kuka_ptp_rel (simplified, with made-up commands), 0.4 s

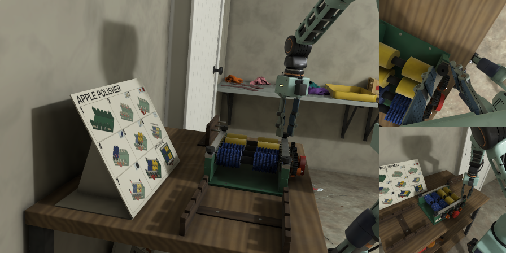R joints -43 38 -75 130 50 51 166, 371 -115 117, 1 0 -100, -77 -64 -1, 37. Torso joints 366. Base. Camera 472 1152 400, 17 -96 -23, -98 -20 7

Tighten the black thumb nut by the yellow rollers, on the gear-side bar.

PTP_REL {A1 3.33, A2 -4.63, A3 5.03, A4 -0.21, A5 -4.93, A6 -3.39, A7 -19.90}
